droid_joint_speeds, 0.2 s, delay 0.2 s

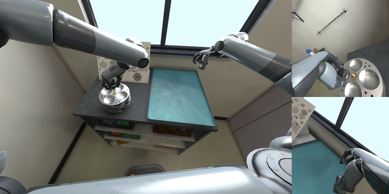R joints 57 81 -52 86 90 -53 19, 675 -405 178, -1 17 -99, 100 6 0, 22, tips 17 20 107, 26 73 109, 6 43 74, -13 40 67. L joints 122 39 -114 101 118 -102 172, 519 131 189, -1 11 -99, 24 -96 -11, 23, tips 17 -27 124, 25 -69 125, 6 -65 124, -14 -43 56. Torso joints 656. Base. Head -5 50. Camera 127 -7 546, 64 -6 -77, -9 -100 0

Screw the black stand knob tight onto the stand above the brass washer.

[-0.01, 0.00, 0.00, 0.00, -0.01, 0.01, 0.00, 0.77, 0.000, 0.000, 0.000, 0.000, 0.000, 0.000, 0.000, 0.000, 0.000, 0.000, 0.000, 0.000, -0.07, -0.04, -0.09, -0.10, -0.05, 0.09, -0.09, 0.92, 0.000, 0.000, 0.000, 0.000, 0.000, 0.000, 0.000, 0.000, 0.000, 0.000, 0.000, 0.000, 0.005, 0.000, 0.000, 0.00, 0.00, 0.00]
